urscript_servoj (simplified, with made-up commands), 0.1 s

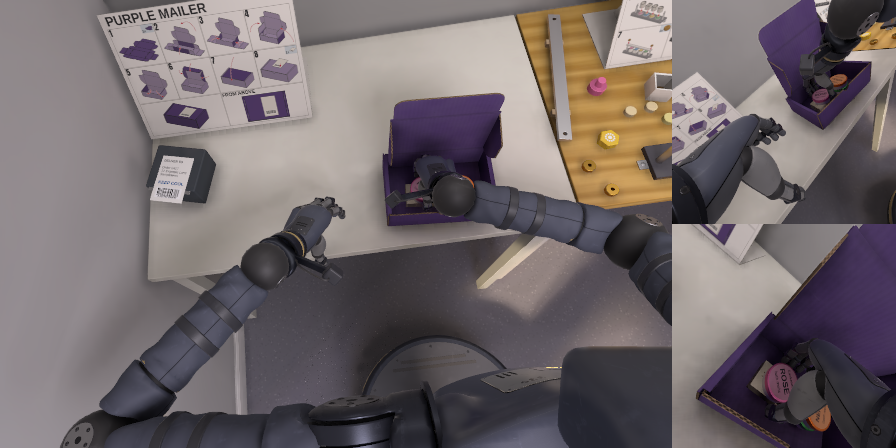R joints 46 11 -71 92 12 -85 70, 530 34 862, 0 0 -100, 100 -1 0, 68, tips 15 5 124, 21 88 125, 4 88 125, -13 87 122, -27 89 109. L joints 7 79 -28 131 56 -38 31, 416 245 952, 3 -20 -98, -91 41 -11, 83, tips 15 3 124, 21 -95 125, 4 -96 125, -13 -96 122, -28 -97 106. Torso joints 751. Base. Camera 137 198 1772, 35 4 -94, -11 -99 -8
right: servoj([0.8031, 0.1864, -1.2395, 1.6096, 0.2088, -1.4900, 1.2261])
right: rq_move(74)
right: set_thumb([0.015, 0.005, 0.124])
right: set_index([0.021, 0.088, 0.125])
right: set_middle([0.004, 0.088, 0.125])
right: set_ring([-0.013, 0.087, 0.122])
right: set_little([-0.027, 0.089, 0.109])
left: servoj([0.1217, 1.3830, -0.4947, 2.2854, 0.9814, -0.6681, 0.5411])
left: rq_move(33)
left: set_thumb([0.015, 0.003, 0.124])
left: set_index([0.021, -0.095, 0.125])
left: set_middle([0.004, -0.096, 0.125])
left: set_ring([-0.013, -0.096, 0.122])
left: set_little([-0.028, -0.097, 0.106])
set_torso([0.751])
set_base([0.000, 0.000, 0.0000])

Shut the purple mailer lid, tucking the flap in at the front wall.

right: servoj([0.8060, 0.1863, -1.2362, 1.6143, 0.2118, -1.4962, 1.2236])
right: rq_move(64)
right: set_thumb([0.015, 0.003, 0.124])
right: set_index([0.021, 0.091, 0.125])
right: set_middle([0.004, 0.091, 0.125])
right: set_ring([-0.013, 0.091, 0.122])
right: set_little([-0.027, 0.092, 0.108])
left: servoj([0.1297, 1.3752, -0.4953, 2.2840, 0.9843, -0.6780, 0.5375])
left: rq_move(46)
left: set_thumb([0.015, -0.001, 0.124])
left: set_index([0.021, -0.091, 0.125])
left: set_middle([0.004, -0.092, 0.125])
left: set_ring([-0.013, -0.092, 0.122])
left: set_little([-0.028, -0.096, 0.107])
set_base([0.000, 0.000, -0.0001])
